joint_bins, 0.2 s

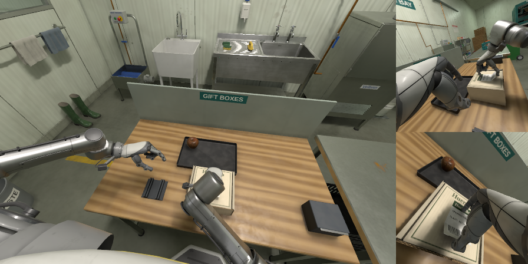R joints 7 -1 -57 108 -26 -97 52, 430 35 107, -6 -7 -100, 100 -1 -6, 56, tips 10 -4 132, 16 90 135, 7 47 80, -11 44 71. L joints 0 78 -26 122 134 -29 -54, 423 278 208, -2 -56 -83, -62 65 -43, 35, tips 13 -15 134, 16 -86 136, 7 -47 81, -11 -44 72. Torso joints 881. Camera 130 22 779, 66 16 -73, 24 -97 0

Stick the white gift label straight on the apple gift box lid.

132 130 127 129 136 122 130 121 128 138 130 128 122 128 128 128 128 128 128 127 128 128 128 128 128 128 129 86 128 128 128 128 128 128 128 128 128 128 128 128 127
